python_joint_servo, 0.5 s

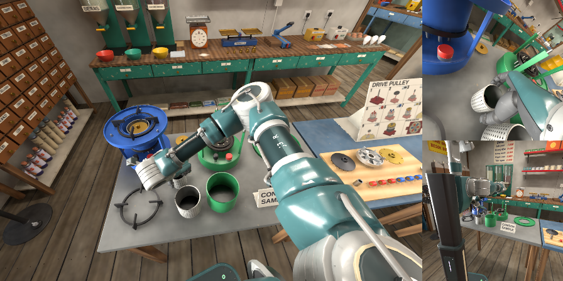R joints 87 19 -117 109 53 -94 143, 481 -38 63, 1 0 -100, 70 -71 1, 78, tips 15 0 125, 24 93 126, 6 93 125, -10 40 66, -22 39 59. Torso joints 743. Base. Head -23 48. Camera 127 -33 643, 61 -26 -74, -39 -92 0
arm.servo_j([1.523, 0.337, -2.040, 1.894, 0.931, -1.637, 2.490])
arm.gripper.move(0.078)
arm.move_thumb(0.015, 0.000, 0.125)
arm.move_index(0.024, 0.093, 0.126)
arm.move_middle(0.006, 0.093, 0.125)
arm.move_ring(-0.010, 0.040, 0.066)
arm.move_little(-0.022, 0.039, 0.059)
torso.move(0.743)
base.move(0.000, 0.000, 0.000)
head.move(-0.400, 0.837)

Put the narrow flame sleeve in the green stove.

arm.gripper.move(0.055)
arm.move_thumb(0.015, 0.010, 0.125)
arm.move_index(0.024, 0.083, 0.126)
arm.move_middle(0.006, 0.082, 0.125)
arm.move_little(-0.021, 0.040, 0.059)
